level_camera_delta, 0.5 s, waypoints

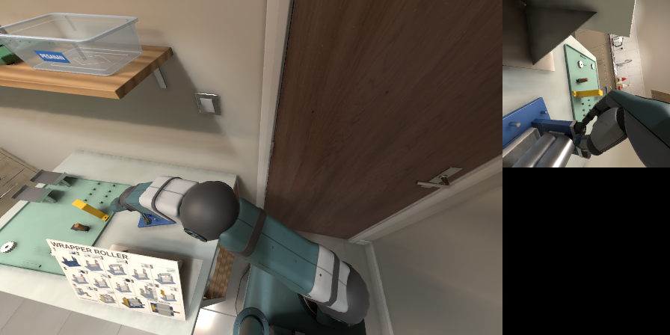R -484 645 301, -13 84 53, -97 0 -23, 11, tips 16 30 124, 15 68 125, 6 43 74. Base. Camera 803, 0 80 60, 100 0 0

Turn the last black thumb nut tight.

R500499500500500500489t505541479i508458479m500500495 B500500500
